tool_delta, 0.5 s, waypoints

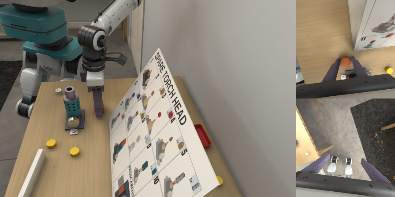R -673 268 692, 0 100 0, -95 0 32, 128. L -138 527 586, 0 100 0, 17 0 -98, 49. Base. Camera 547, 4 63 78, 100 -6 0

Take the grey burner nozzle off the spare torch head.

L500500483500500500501 B500500500
